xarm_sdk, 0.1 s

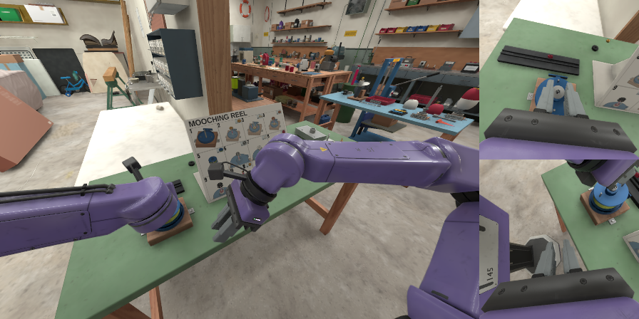R 333 -28 162, -1 58 -81, 100 1 0, 18. L 500 132 137, 73 22 -65, 28 -96 0, 23. Base. Camera 135 -21 495, 79 -20 -58, -25 -97 0
right.set_servo_cartesian([333.3, -27.8, 162.1, -179.8, -35.8, 90.5])
right.set_gripper_position(166)
left.set_servo_cartesian([500.0, 131.8, 136.9, -179.7, -49.5, 16.0])
left.set_gripper_position(207)
base.move(0.0, 0.0, 0.0)

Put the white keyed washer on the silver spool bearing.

right.set_servo_cartesian([333.1, -27.8, 162.2, -179.8, -35.7, 90.5])
left.set_servo_cartesian([505.5, 132.5, 131.7, -179.8, -49.7, 16.0])
left.set_gripper_position(119)
